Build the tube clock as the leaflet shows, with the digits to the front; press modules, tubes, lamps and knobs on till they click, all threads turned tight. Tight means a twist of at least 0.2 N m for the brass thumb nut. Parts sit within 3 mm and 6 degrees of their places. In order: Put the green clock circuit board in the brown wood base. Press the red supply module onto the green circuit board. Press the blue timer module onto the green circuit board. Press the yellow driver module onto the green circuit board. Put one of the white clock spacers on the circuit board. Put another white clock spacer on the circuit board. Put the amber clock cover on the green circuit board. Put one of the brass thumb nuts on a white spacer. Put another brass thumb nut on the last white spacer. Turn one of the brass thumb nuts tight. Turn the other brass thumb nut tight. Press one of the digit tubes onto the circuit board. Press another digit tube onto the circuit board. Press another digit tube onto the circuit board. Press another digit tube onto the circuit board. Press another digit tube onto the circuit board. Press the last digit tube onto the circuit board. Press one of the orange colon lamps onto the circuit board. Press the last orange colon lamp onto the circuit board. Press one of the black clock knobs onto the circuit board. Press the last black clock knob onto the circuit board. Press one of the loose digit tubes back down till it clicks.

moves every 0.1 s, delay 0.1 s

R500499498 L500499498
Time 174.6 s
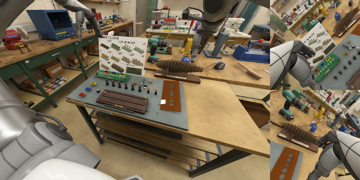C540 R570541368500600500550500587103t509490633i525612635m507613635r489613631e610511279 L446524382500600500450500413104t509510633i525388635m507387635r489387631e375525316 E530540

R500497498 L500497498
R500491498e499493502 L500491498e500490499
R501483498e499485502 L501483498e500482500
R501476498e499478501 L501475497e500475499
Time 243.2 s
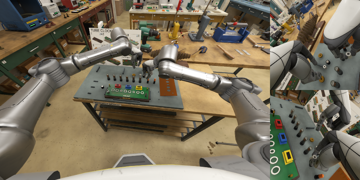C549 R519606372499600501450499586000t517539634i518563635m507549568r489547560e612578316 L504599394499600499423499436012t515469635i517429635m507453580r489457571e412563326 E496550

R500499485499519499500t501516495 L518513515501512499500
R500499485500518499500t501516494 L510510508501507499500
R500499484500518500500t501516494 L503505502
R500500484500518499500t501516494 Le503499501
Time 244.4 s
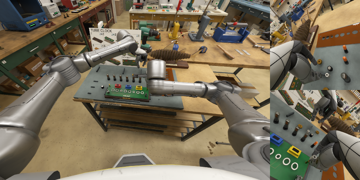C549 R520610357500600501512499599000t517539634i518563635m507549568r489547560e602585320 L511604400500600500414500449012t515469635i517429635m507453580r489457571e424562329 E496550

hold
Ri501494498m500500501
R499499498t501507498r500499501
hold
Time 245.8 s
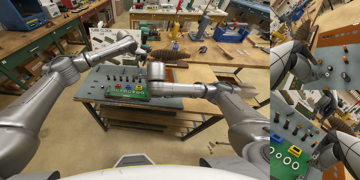C549 R520611357500600503512497599001t517539634i517564635m507549568r489546561e602586319 L510604400500600500414500449012t515469635i517429635m507453580r489457571e424562329 E496550

R500505499
R499505499
R499505499
R499504499
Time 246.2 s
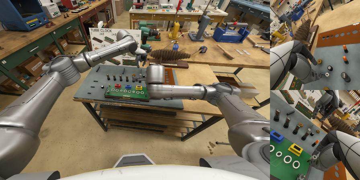C549 R520614357501600503512497599001t517539634i517564635m507549568r489546561e602587319 L510604400500600500414500449012t515469635i517429635m507453580r489457571e424562329 E496550

R500504499
R500505499
R500505499
R499505499
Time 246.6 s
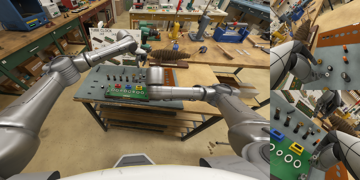C549 R520616357501600503512497599001t517539634i517564635m507549568r489546561e602588318 L511604400500600500414500449012t515469635i517429635m507453580r489457571e424562329 E496550

R499504499
R499504499
R499504498
R499504498
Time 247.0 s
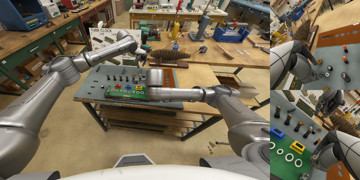C549 R520618357501600503512497599001t517539634i517564635m507549568r489546561e602590317 L510604400500600500414500449012t515469635i517429635m507453580r489457571e424562329 E496550

hold
R500500499
hold
hold
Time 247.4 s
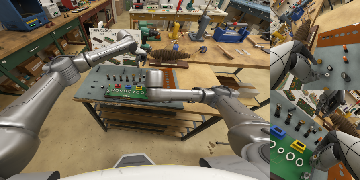C549 R520619357501600503512497599001t517539634i517564635m507549568r489546561e602590317 L510604400500600500414500449012t515469635i517429635m507453580r489457571e424562329 E496550

Rt501504499i501496499
Rt500501500i500499500
Rt500499500i500501500
hold
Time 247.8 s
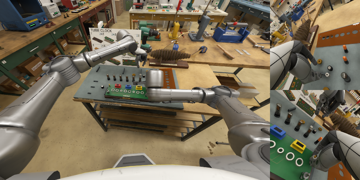C549 R520619357501600503512497599002t517538634i517564635m507549568r489546561e602590317 L510604400500600500414500449012t515469635i517429635m507453580r489457571e424562329 E496550

Rt500499500i500501500
Rt500499500i500501500
Rt499496500i499504500
hold
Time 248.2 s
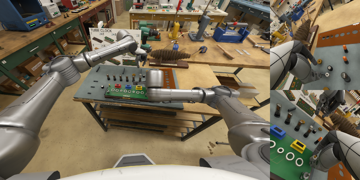C549 R520619357501600503512497599004t516537634i517566636m507549568r489546561e602590317 L510604400500600500414500449012t515469635i517429635m507453580r489457571e424562329 E496550

Rt499497500m500500502r500499504
Rt500498500m500497505r500499506
R499495499m500499504r500499506 L500502498500501500500
R499486499m500499507r500499505 L500507498500504500500
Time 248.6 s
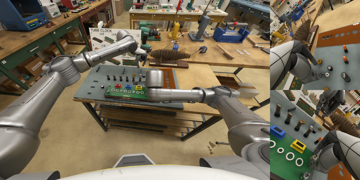C549 R520619357501600503512497599010t516533634i516570636m507548571r489545565e603590317 L510604400500600500414500449012t515469635i517429635m507453580r489457571e424562329 E496550

R500475500500499500500t500499500r500499504e500485508 L499516499500507500500
R502464502499497500500m499500505e504477510 L499524499500510500500
R505459505499494500500 L500527498500509500500
R509457508498490500500m500500502r500500501 L500522498500505500500
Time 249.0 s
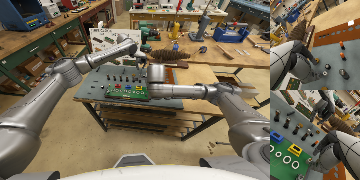C549 R521611357501600503510497599010t515532634i516570636m507547578r489544570e603585319 L511611400500600500410500457012t515469635i517429635m507453580r489457571e426565329 E496550

R510463509498489500500m500500502 L499514498
R508474507498491501500 L499505499
R505486504499494501500 L499501499
hold
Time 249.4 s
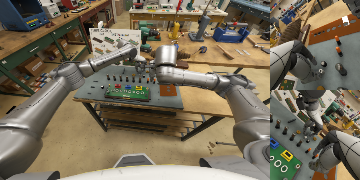C549 R524597361500600500496500600010t515532634i516570636m507547580r489544571e608575320 L511618400500600500408499461012t515469635i517429635m507453580r489457571e427568328 E496550

R500498500
hold
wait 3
R498499498
hold
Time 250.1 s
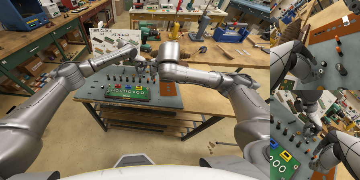C549 R525595361499600500494500600010t515532634i516570636m507547580r489544571e610574320 L511618400500600500408499461012t515469635i517429635m507453580r489457571e427568328 E496550

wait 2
Rt500499500i500502500
Rt498491502i500511502m499501510r500499504
Rt496477502i503525502m498512533r499499523
Rt495466500i506533500m498542550r498525552
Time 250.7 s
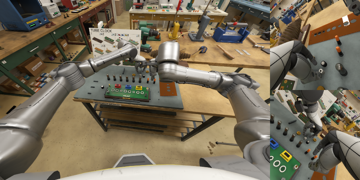C549 R525595361499600500494500600015t515529635i517574636m506547583r489543573e609574320 L511618400500600500408499461012t515469635i517429635m507453580r489457571e427568328 E496550

Rt495469497i505528498m499556540r498555553
Ri505517497m502545517r500566530
Rm502526502r501539507
Rm501513500r501519498
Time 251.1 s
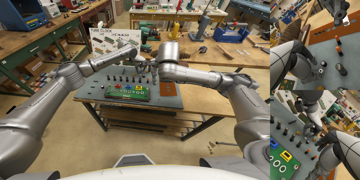C549 R525595361499600500494500600096t509492634i523610636m505600635r487594633e609574320 L511618400500600500408499461012t515469635i517429635m507453580r489457571e427568328 E496550

Rr501507499
Rt501504500i501499500m500493500r500498499 L499500498
Rt501508501i501495500m500488500r500492500 L499503498500501499500
Rt502510500i500493500m500488500r500489500 L499507499
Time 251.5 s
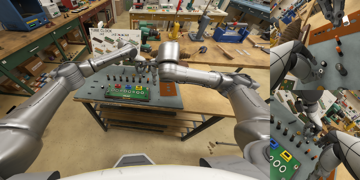C549 R525595361499600500494500600102t509492633i524610636m506610635r489611631e609574320 L511618400500600500408500461012t515469635i517429635m507453580r489457571e427568328 E496550

Rt502510500i500495498m500491500r500490500 L499510499
Rt502510500i500496498m500491500r500490500 L499511498
Rt501505500i500496499m500495500r500495500 L499512498
Rt501505500i500493500m500495500r500495500 L499510499
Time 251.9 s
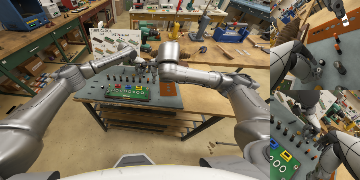C549 R525595361499600500494500600076t511505634i525600635m506595635r489596631e609574320 L511622400500600500408500461012t515469635i517429635m507453580r489457571e427571327 E496550

Rt501505500i500495500r500496500 L499507499
Ri500495500 L499504499
Rt500501500i500499500 L500501498
Rt500506500i500496500m500497500
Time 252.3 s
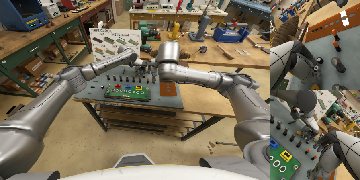C549 R525595361499600500494500600065t512511634i525594635m506591635r489591631e609574320 L510625400500600500408500461012t515469635i517429635m507453580r489457571e428573327 E496550

Rt500501500i500497500m500499500
Rt500505500i500497500m500499500
Rt500498500m500501500 Lt501495500i500503500
Lt501494500i500504500
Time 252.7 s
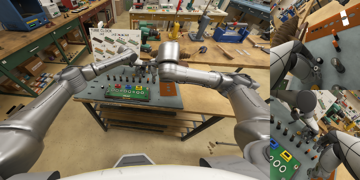C549 R525595361499600500494500600059t513514634i525590635m506589635r489591631e609574320 L511626400500600500408500461012t515469635i517429635m507453580r489457571e428573327 E496550

Lt501494500i500505500
Lt501495500i500505500
Lt501495500i500505500
Lt500499500i500502500
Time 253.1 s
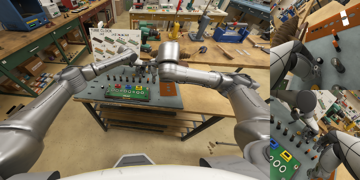C549 R525595361499600500494500600061t512512634i525589635m506590635r489591631e609574320 L511625400500600500408500461003t516463635i517434636m507453580r489457571e428573327 E496550

Lt500494498i501506498r500500499
Lt501487495i502513495m500500497r500500497
Lt502482493i503517493
Lt502484494i503516494m500500496r500500497
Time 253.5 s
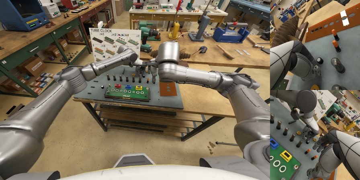C549 R525595361499600500494500600061t512512634i525589635m506590635r489591631e609574320 L511625400500600500408500461000t517461634i517436635m507453579r489457570e428573327 E496550

R501498500500497500500 L499496498t501483494i503516494m500500497r500500497
R505496503500493500500 L498489498t501484494m500500497r500500497
R510496505500489500500 L493481495501497500500t501484494m500500497r500500497
R514497507500485500500 L484474489501492500500t501484494m500500497r500499497
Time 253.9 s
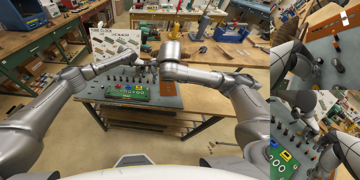C549 R526595362500600500489500599061t512512634i525589635m506590635r489591631e611573319 L511624400500600500408500461000t517460634i518437635m507453575r490457566e428572327 E496550

R516498509500482500500 L475473483500487500500t501484494m500500497r500499497e462492494
R516499510500480500500 L468475479499483500500t501484494m500500497r500499497
R516500510501480500500 L465480478499482500500t501484494m500500497
R517500510501481500500 L465483478500481500500t501484495m500499497r500499499
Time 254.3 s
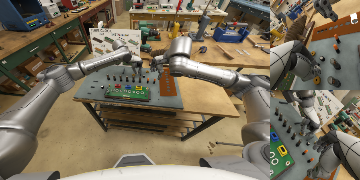C549 R532594366500600499465501594061t512512634i525589635m506590635r489591631e621570312 L502614394500600501415500447000t517460634i518437635m507453571r489455562e413569325 E496550

R517501510500481500500 L466486477500481500500t501484495r499498499
R517501510500481501500e514488488 L465488477499482500500t501484494
R518502510500481501500 L464490477499482500500t501484494
R518501511500481500500 L465491478499481500500t501484494
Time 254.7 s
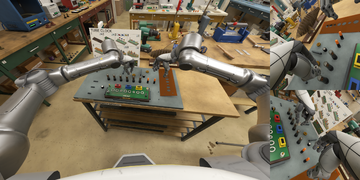C549 R539595371500600500441500580061t512512634i525589635m506590635r489591631e629566306 L488608385500600501433501426000t517461634i518437635m507452568r489454560e397570318 E496550

R517502510500481500500 L465492478499481500500t501484494
R516502510501481500500 L465494478499482500500t501484494
R517503510501481500500 L465495478499482500500t501484494
R517503510500481500500 L466497477499481501500t501484494
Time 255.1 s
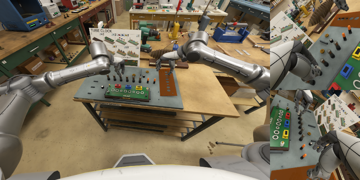C549 R547597375500600500421500561061t512512634i525589635m506590635r489591631e632562303 L474605377501600501455501411000t517460634i518437635m507452568r489453560e385572310 E496550

R517504510500481500500 L466500477499481501500t501484494
R517505510500481500500 L467504479499482501500t501484494
R517506510500481499500 L472509483499485500500t501484495
R516507510500481499500 L482515488499491500500t501484495e491507488
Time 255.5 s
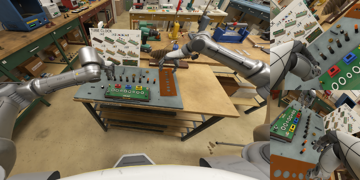C549 R554599380499600500407499538061t512512634i525589635m506590635r489591631e631561304 L460604368501600501480501402000t517460634i518437635m507452568r488453560e376573302 E496550

R514509509500483500500 L490515494500496501500t501484494e496506493
R511511507501488500500 L496508497t502484494
R507510503501493500500 L499502499t502484494
R504505500500497499500 Lt502484494
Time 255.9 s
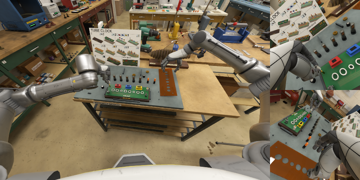C549 R560603384499600500401499515061t512512634i525589635m506590635r489591631e628563308 L455610365501600501488501401000t517460634i518437635m507451568r488453560e374576298 E496550

Lt502484494
Lt502484494
Lt502484495
R499499499 L499500498t502484495
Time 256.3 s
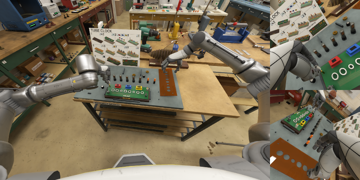C549 R561604385500600500401500512061t512512634i525589635m506590635r489591631e627563308 L455610365500600501488501401000t517460634i518437635m507451568r488453560e374576298 E496550

L499502497502499500500t502484494
L499504497504499501500t502484494
L500505498
L500505498
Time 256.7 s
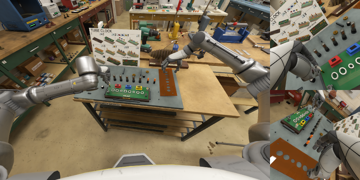C549 R561604385500600500401500512061t512512634i525589635m506590635r489591631e627563308 L455611364500600503489503401000t517460634i518437635m507451568r488453560e373577297 E496550

L499505499
L499505499
L500505499
L500505499
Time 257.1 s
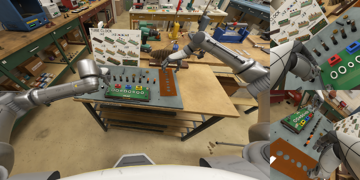C549 R561604385500600500401500512061t512512634i525589635m506590635r489591631e627563308 L455613364499600504489504401000t517460634i518437635m507451568r488453560e373579296 E496550

L500505499
L499505499
L499504499
L499504498
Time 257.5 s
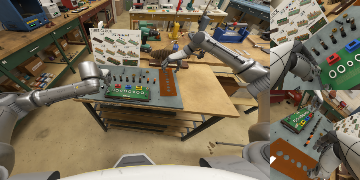C549 R561604385500600500401500512061t512512634i525589635m506590635r489591631e627563308 L455615364499600504489504401000t517460634i518437635m507451568r488453560e374580296 E496550

L500505498
L500505499
L499505499
L499505499
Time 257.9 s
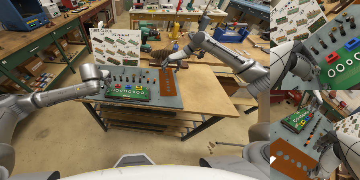C549 R561604385500600500401500512061t512512634i525589635m506590635r489591631e627563308 L455618364499600504489504401000t517460634i518437635m507451568r488453560e374582295 E496550

hold
hold
hold
Lt501492498i501508498
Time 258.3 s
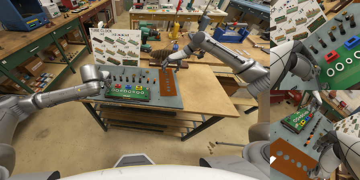C549 R561604385500600500401500512061t512512634i525589635m506590635r489591631e627563308 L455619364499600504489504401000t517460634i518437635m507451568r488453560e374583295 E496550

Lt500501500i500501500
Li500499500
hold
Lt500500499
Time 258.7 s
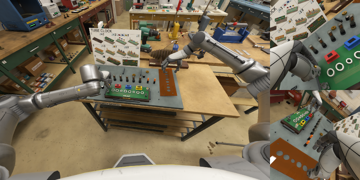C549 R561604385500600500401500512061t512512634i525589635m506590635r489591631e627563308 L455619364499600504489504401003t516462634i517435636m507452568r488453560e374583295 E496550

Lt500501500i500499500
Lt499505500i499495500m500500501
Lt499507500i499493499m500500502r500502505
Lt499506500i499496500m500501507r501503507
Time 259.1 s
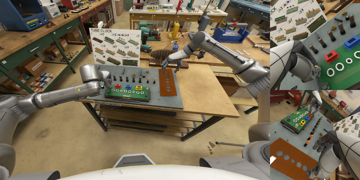C549 R561604385500600500401500512061t512512634i525589635m506590635r489591631e627563308 L455619364499600504489504401008t516465634i517431636m507452568r489453560e374583295 E496550

Lm500501505r501503507
R496501500 L500494498m499501507r500501506
R489505503500500501500 L499484498m499500506r500500504
R483512507500499502500 L494473499500499500500
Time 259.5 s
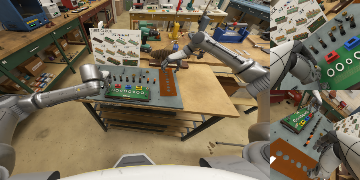C549 R560605385500600500401500512061t512512634i525589635m506590635r489591631e627563309 L455618364499600504489504401013t515470634i516428636m507453576r489457570e374582295 E496550

R480522508499499502500 L485465499499497499500e490475502
R483525506 L475462498499495499500m500500501
R490522503500500501500 L466464496498493500500m500500501
R497513500 L462469496498492500500
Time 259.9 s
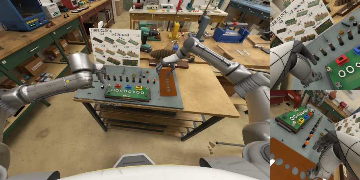C549 R553613388497600498401498511061t512512634i525589635m506590635r489591631e621569312 L447604364500600503494503400013t515470634i516428636m507453579r489457571e370573294 E496550

R499506498 L460474496498492500500
L465483497498493500500
L474493497498494500500
L484499498
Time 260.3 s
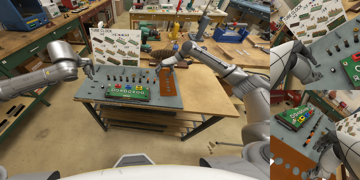C549 R553616388497600499401497511061t512512634i525589635m506590635r489591631e621571313 L433595363500600501505501400013t515470634i516428636m507453580r489457571e362564288 E496550

L493500499
hold
hold
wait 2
L501500499
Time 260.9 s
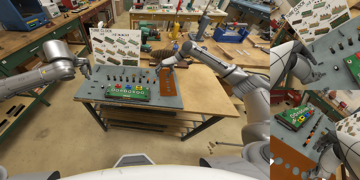C549 R553616388497600499401497511061t512512634i525589635m506590635r489591631e621571312 L430595363500600500507500400013t515470634i516428636m507453580r489457571e360563285 E496550

R501498499
hold
hold
hold
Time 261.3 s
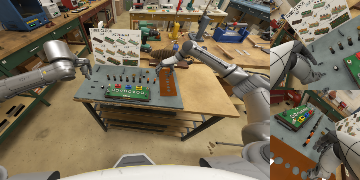C549 R553616388497600499401497511061t512512634i525589635m506590635r489591631e621571312 L430595363500600500507500400013t515470634i516428636m507453580r489457571e360563285 E496550

R499503499
R499507499500501500500
R500512499
R501515499
R500517499
